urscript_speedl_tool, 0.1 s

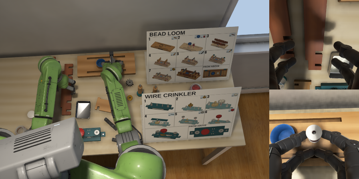R -113 1430 705, -4 80 60, 100 0 6, 21, tips 18 -18 146, 18 19 147, -18 6 141, -18 -7 141. L -346 1389 553, 0 100 0, 100 0 3, 70, tips 18 43 146, 18 -43 147, -18 -43 147, -18 43 147. Base. Camera 1469, 0 93 37, 100 0 0

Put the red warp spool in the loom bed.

speedl(in_tool([0.000, 0.000, 0.000, 0.00, 0.00, 0.00]), a=5) # right
rq_move(199) # right
set_thumb([0.000, -0.030, 0.001]) # right
set_index([0.000, 0.030, 0.000]) # right
set_middle([0.000, 0.052, 0.010]) # right
set_ring([0.000, -0.053, 0.010]) # right
speedl(in_tool([0.000, 0.000, 0.000, 0.00, 0.00, 0.00]), a=5) # left
rq_move(112) # left
set_thumb([0.000, 0.000, 0.000]) # left
set_index([0.000, 0.000, 0.000]) # left
set_middle([0.000, 0.000, 0.000]) # left
set_ring([0.000, 0.000, 0.000]) # left
set_base([0.000, 0.000, 0.00])
